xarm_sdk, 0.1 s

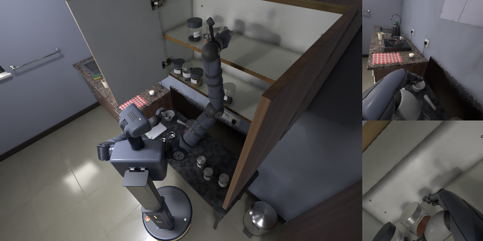R 399 -431 1141, 93 31 -19, 32 -94 5, 96, tips 15 -12 123, 21 102 125, 4 106 126, -13 107 121, -28 105 102. L 508 -95 461, 45 -61 -66, -81 -59 -1, 96, tips 15 13 123, 21 -101 126, 4 -106 125, -13 -107 121, -28 -103 103. Camera -476 -331 1513, 65 9 -75, 4 -100 -8
right.set_servo_cartesian([399.3, -430.6, 1140.6, 164.0, -78.6, 34.5])
right.set_gripper_position(850)
right.move_thumb(14.8, -12.3, 122.6)
right.move_index(21.0, 102.3, 125.3)
right.move_middle(3.8, 106.3, 125.6)
right.move_ring(-12.6, 107.0, 121.4)
right.move_little(-28.3, 104.6, 101.9)
left.set_servo_cartesian([507.6, -94.9, 460.9, -178.8, -49.0, -55.0])
left.set_gripper_position(850)
left.move_thumb(14.9, 12.7, 122.8)
left.move_index(20.7, -101.2, 125.6)
left.move_middle(4.2, -106.2, 125.5)
left.move_ring(-12.6, -106.9, 121.5)
left.move_little(-27.7, -103.0, 103.0)

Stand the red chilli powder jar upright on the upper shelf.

right.set_servo_cartesian([363.1, -400.9, 1144.4, 144.1, -79.3, 58.9])
right.move_thumb(15.1, -12.9, 122.6)
right.move_index(21.3, 106.0, 123.8)
right.move_middle(3.9, 106.2, 125.5)
right.move_ring(-12.5, 107.0, 121.3)
right.move_little(-28.1, 104.2, 102.4)
left.set_servo_cartesian([507.1, -94.4, 461.2, -178.8, -49.1, -55.0])
left.move_thumb(14.7, 12.7, 122.8)
left.move_index(20.9, -105.1, 124.1)
left.move_middle(4.3, -106.4, 125.4)
left.move_ring(-12.5, -106.2, 121.4)
left.move_little(-28.1, -104.2, 102.4)
